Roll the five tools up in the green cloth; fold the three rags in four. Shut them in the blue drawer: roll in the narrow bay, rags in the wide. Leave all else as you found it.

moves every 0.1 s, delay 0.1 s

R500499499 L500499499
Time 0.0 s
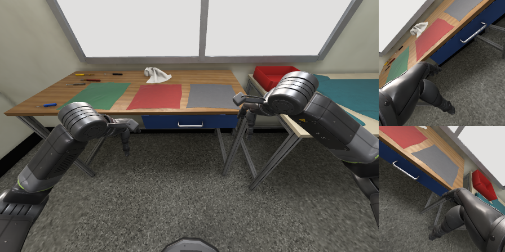C544 R555582335500600500503500600096t515488623i521606624m504606625r487607622l472604602e614570274 L445596328500600500497500400096t515512623i521394624m504394625r487393622l472396602e391593266 E502534

R500496499 L500497499
R500491498e502487497 L500491499e501494499
R500484498501500500500e503476494 L500484498501500500500e502487497
R501478498e503470492 L500478498e503481495
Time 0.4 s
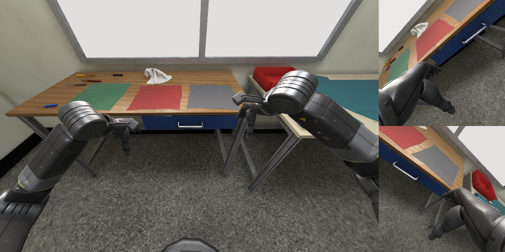C543 R555582335500600500503500600096t515488623i521606624m504606625r487607622l472604602e615570275 L445596329500600500497500400096t515512623i521394624m504394625r487393622l472396602e391594267 E502534

R500476498e501469493 L500476498e504478496
R500471499e500467494 L500472499e504475498
R500475499e499470494 L500475500e503476497
R500478500e499474494 L500478500e503478495
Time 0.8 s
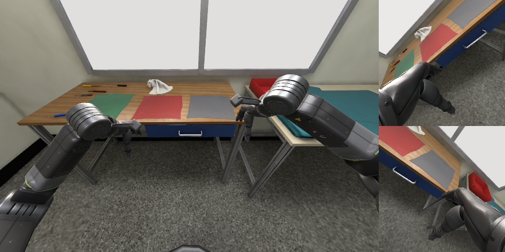C541 R555582341500600501503499600096t515488623i521606624m504606625r487607622l472604602e616567278 L445596335500600501497501400096t515512623i521394624m504394625r487393622l472396602e393595272 E502534

R500478499e499474494 L501478499e503478495
R500477499e500473494 L501477499e502477496
R500480499e500475495 L500479499e502479495
R500479500e499475495 L500479499e502479495
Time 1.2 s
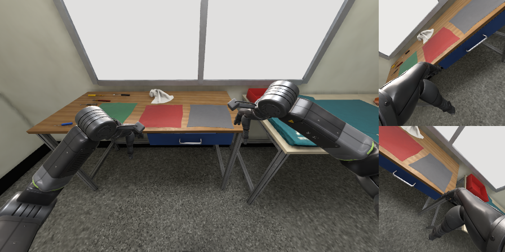C538 R555584347500600501503499600096t515488623i521606624m504606625r487607622l472604602e615565281 L446598341500600500497500400096t515512623i521394624m504394625r487393622l472396602e395595276 E502534

R500478500e499474496 L500478499e502478496
R500478499e499474496 L500478499e502478497
R500478499e500475496 L500479500e502479497
R500480499e499477496 L500480500e502480497
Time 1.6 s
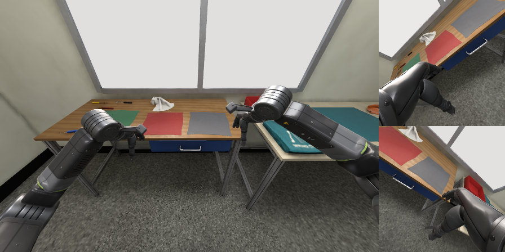C536 R555586352500600501503499600096t515488623i521606624m504606625r487607622l472604602e615565283 L446600345500600500497500400096t515512623i521394624m504394625r487393622l472396602e396596279 E502534

R500481499e499477497 L500480499e502480497
R500480499e499476497 L500479499e502480498
R500479499e500476498 L500479499e503480498
R500481499e500477498 L500481499e503481498
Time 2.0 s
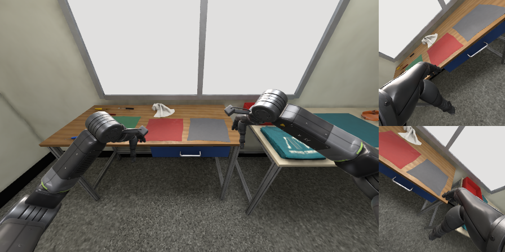C535 R555587354500600500503500600096t515488623i521606624m504606625r487607622l472604602e615566285 L446601348500600500497500400096t515512623i521394624m504394625r487393622l472396602e396598280 E502534

R500484500e500479497 L500485499e502483497
R501490500e500484498 L500490499500500500500e502488497
R501496499499500500500
hold
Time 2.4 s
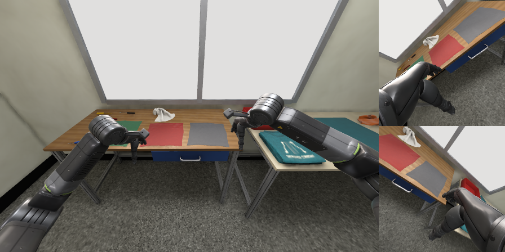C534 R555589356500600500503500600096t515488623i521606624m504606625r487607622l472604602e615565285 L446603349500600500497500400096t515512623i521394624m504394625r487393622l472396602e397599280 E502534

R500499498500500500500 L500499499
L500497499500500500500
hold
R500498499 E500503
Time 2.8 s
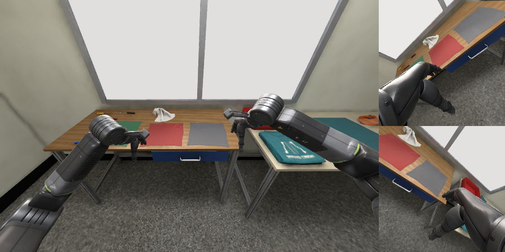C534 R555589356500600500503500600096t515488623i521606624m504606625r487607622l472604602e615564285 L446603349500600500497500400096t515512623i521394624m504394625r487393622l472396602e397599280 E502534

L500499499 E498519
E494542
E492559
E492556
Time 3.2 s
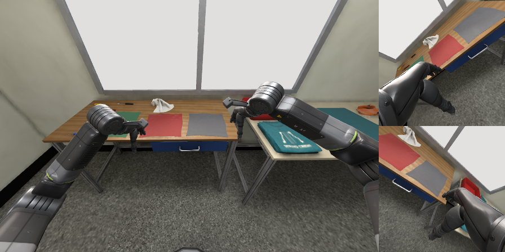C540 R554587357500600500502500600096t515488623i521606624m504606625r487607622l472604602e614562287 L444601349500600500498500400096t515512623i521394624m504394625r487393622l472396602e397596280 E501539

hold
hold
hold
hold
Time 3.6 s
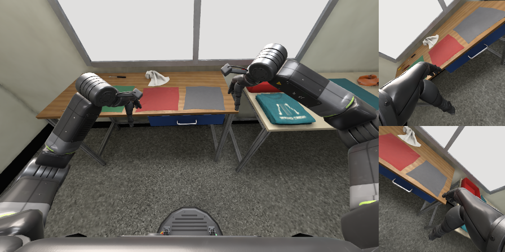C549 R551583361500600500500500600096t515488623i521606624m504606625r487607622l472604602e613558292 L441597350500600500500500400096t515512623i521394624m504394625r487393622l472396602e395593279 E500549

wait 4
R499499499500500501500
R496500498499501503500
R493501497499502506500
R490502497498503508500
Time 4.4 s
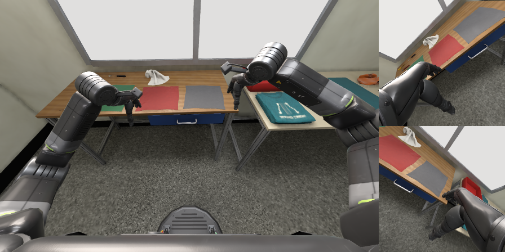C549 R549584360495600499501501600096t515488623i521606624m504606625r487607622l472604602e613559292 L441597350500600500500500400096t515512623i521394624m504394625r487393622l472396602e395593279 E500549

R488503496497504511500
R485503495496505513500e499504500
R483503493495507516500e501505498
R480503492494508518500e501506498
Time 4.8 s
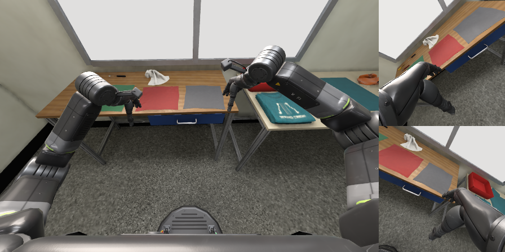C549 R542585358476597494508508599096t515488623i521606624m504606625r487607622l472604602e613561292 L441597350500600500500500400096t515512623i521394624m504394625r487393622l472396602e395593279 E500549

R478502492493509520500
R476501492491510523500
R475499491489511525500
R475497490486513526500e500512497
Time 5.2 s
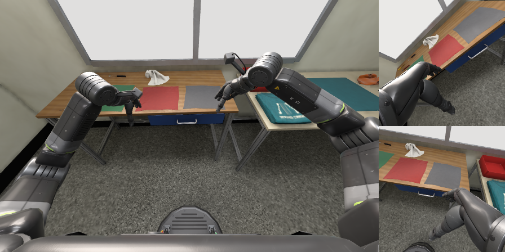C549 R532586355449585489516522596096t515488623i521606624m504606625r487607622l472604602e613564291 L441597350500600500500500400096t515512623i521394624m504394625r487393622l472396602e395593279 E500549

R474495490484514528500e500511497
R475493490481515529500e500514496
R477490491479516530500e499516495
R479487492476517531500e500516494
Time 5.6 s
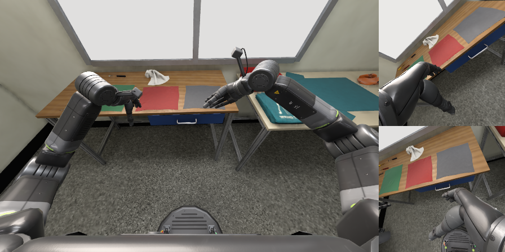C549 R520582351417554485520553582096t515488623i521606624m504606625r487607622l472604602e612570290 L441597350500600500500500400096t515512623i521394624m504394625r487393622l472396602e395593280 E500549

R481485492472518533500e500517493
R484484494469518533500e500519492
R488482496467518533500e499518492
R492482498464517534500e500518491
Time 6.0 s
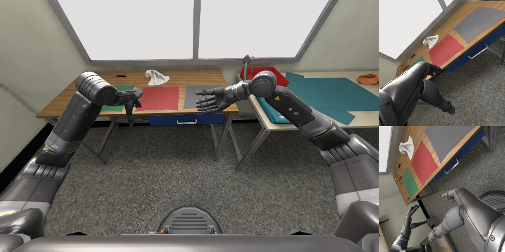C549 R511574350400504498503588548096t515488623i521606624m504606625r487607622l472604602e612577287 L441597350500600500500500400096t515512623i521394624m504394625r487393622l472396602e395593279 E500549

R496482500460516534500e500518490
R497483501456514536500
R495482500449510540500
R492484499447505542500
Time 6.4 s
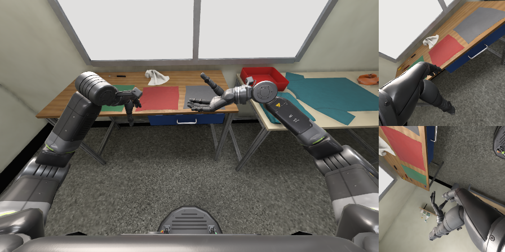C549 R509565351413463533458591493096t515488623i521606624m504606625r487607622l472604602e611585283 L441597350500600500500500400096t515512623i521394624m504394625r487393622l472396602e395593280 E500549

R492486502446501542500e486525494
R496485507447499542500e485522495
R504478518451501542500e485519497
R514470530458506541500e486513502
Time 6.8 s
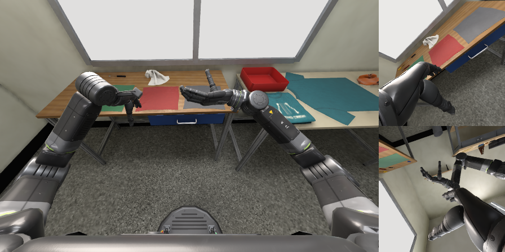C549 R509559355441458569419522445096t515488623i521606624m504606625r487607622l472604602e606595281 L441597350500600500500500400096t515512623i521394624m504394625r487393622l472396602e395593280 E500549

R522469539462510539500e487507505
R525476541463511537500e487504507
R525487539462510534500
R522500535461508531500
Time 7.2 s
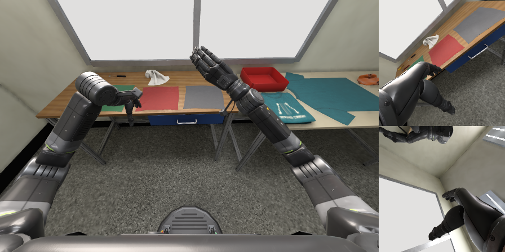C549 R519549373471482594423446466096t515488623i521606624m504606625r487607622l472604602e601598283 L441597350500600500500500400096t515512623i521394624m504394625r487393622l472396602e395593280 E500549

R519506531463508528500
R516506525468510520500e489497511
R516499519476512509500e493490513
R517492514482513501500e496484515
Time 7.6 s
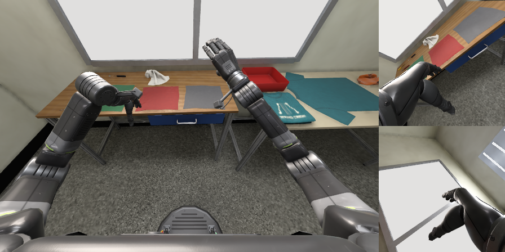C549 R528553387485528595448416516096t515488623i521606624m504606625r487607622l472604602e596596288 L441597350500600500500500400096t515512623i521394624m504394625r487393622l472396602e395593279 E500549

R519489510485513497500e498481515
R518492505485512496500e499481514
R517500502483510497500e500482512
R517513499479509500500
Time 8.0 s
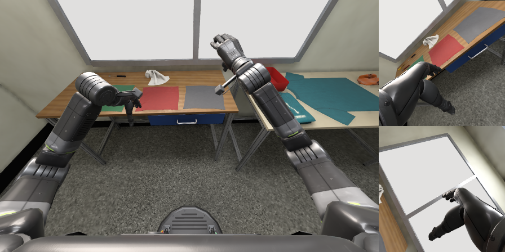C549 R536552390502550587450426544096t515488623i521606624m504606625r487607622l472604602e596589293 L441597350500600500500500400096t515512623i521394624m504394625r487393622l472396602e395593279 E500549

R518526497477509502500
R518536494475510505500
R518543491474510507500e503499499
R517547487474511508500e505500497
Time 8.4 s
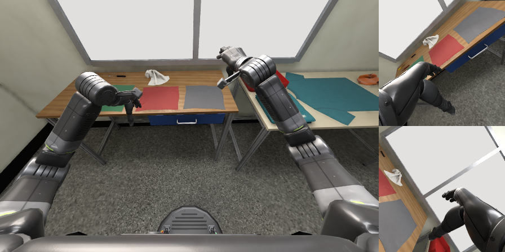C549 R544568387508578562463444574096t515488623i521606624m504606625r487607622l472604602e597587294 L441597350500600500500500400096t515512623i521394624m504394625r487393622l472396602e395593279 E500549

R516548484474512508500e504502496
R514548482475512508500e503504496
R514544481477511508500e503505495
R513538481479511506500e503505495
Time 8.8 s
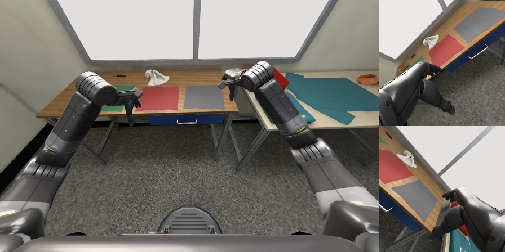C549 R549587380506594533480469593096t515488623i521606624m504606625r487607622l472604602e598588292 L441597350500600500500500400096t515512623i521394624m504394625r487393622l472396602e395593279 E500549

R511530481482510505500e502503496
R508525483485508504500e502503497
R507519485488507503500e501502498
R505514488491506502500e500502498
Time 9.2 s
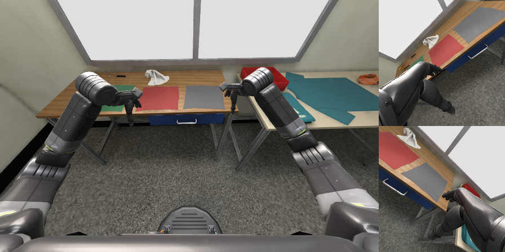C549 R554601371501600506496494600096t515488623i521606624m504606625r487607622l472604602e600590290 L441597350500600500500500400096t515512623i521394624m504394625r487393622l472396602e395593279 E500549

R504509492494504501500e500501499
R502505495496502500500
hold
R500499499
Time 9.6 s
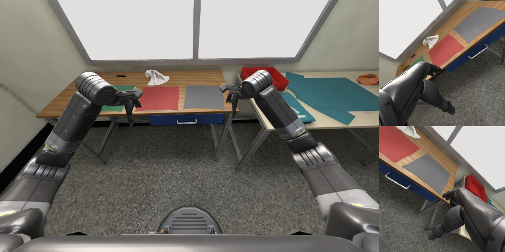C549 R555604369500600500500500600096t515488623i521606624m504606625r487607622l472604602e600590290 L441597350500600500500500400096t515512623i521394624m504394625r487393622l472396602e395593279 E500549

R500499499
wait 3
R500498499
R500497498
hold
hold
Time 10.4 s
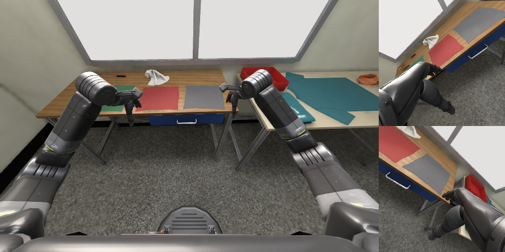C549 R555604368500600500500500600096t515488623i521606624m504606625r487607622l472604602e600590290 L441597350500600500500500400096t515512623i521394624m504394625r487393622l472396602e395593279 E500549

hold
B501501500
B503504500
B506508500
B510512500
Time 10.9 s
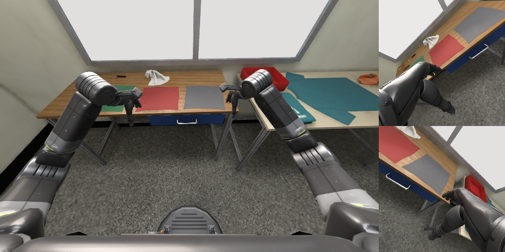C549 R555604369500600500500500600096t515488623i521606624m504606625r487607622l472604602e600590290 L441597350500600500500500400096t515512623i521394624m504394625r487393622l472396602e395593280 E500549

B513517500
B516521500
B520525501
B523528501
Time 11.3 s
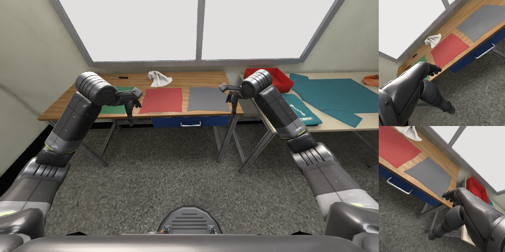C549 R555604369500600500500500600096t515488623i521606624m504606625r487607622l472604602e601590289 L441597350500600500500500400096t515512623i521394624m504394625r487393622l472396602e396593279 E500549

B525532500
B528535500
B531538501
B533542501
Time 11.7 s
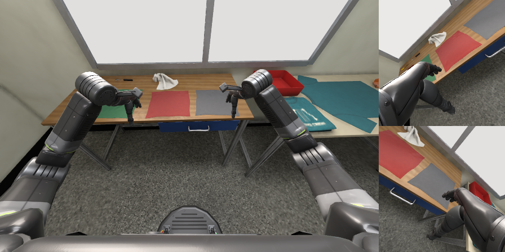C549 R555604369500600500500500600096t515488623i521606624m504606625r487607622l472604602e600590290 L441597350500600500500500400096t515512623i521394624m504394625r487393622l472396602e395593280 E500549

B535545500
B537547500
B539549501
R500499499 B541552501
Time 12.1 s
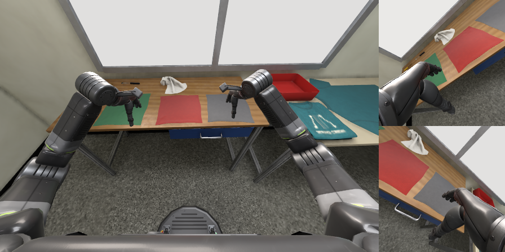C549 R555604369500600500500500600096t515488623i521606624m504606625r487607622l472604602e602590288 L441597350500600500500500400096t515512623i521394624m504394625r487393622l472396602e398593278 E500549

B542553501
B544556501
B545556501
B545557500
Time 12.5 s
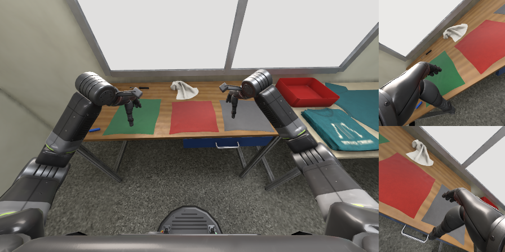C549 R555604369500600500500500600096t515488623i521606624m504606625r487607622l472604602e603590287 L441597350500600500500500400096t515512623i521394624m504394625r487393622l472396602e398593277 E500549

B546558500
B546558501
B545557501
B545557501
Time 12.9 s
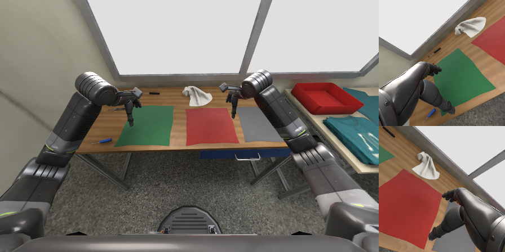C549 R555604369500600500500500600096t515488623i521606624m504606625r487607622l472604602e603590287 L441597350500600500500500400096t515512623i521394624m504394625r487393622l472396602e399593277 E500549

B545557501
B545556501
B543555500
B541552500
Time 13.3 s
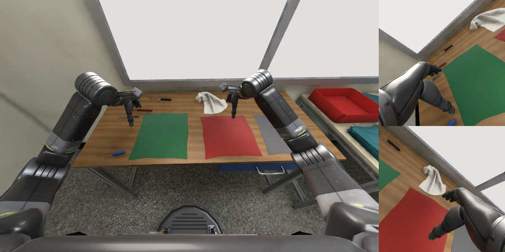C549 R555604368500600500500500600096t515488623i521606624m504606625r487607622l472604602e600590289 L441597350500600500500500400096t515512623i521394624m504394625r487393622l472396602e396593279 E500549

B540551501
B539549501
B536546501
B535544500
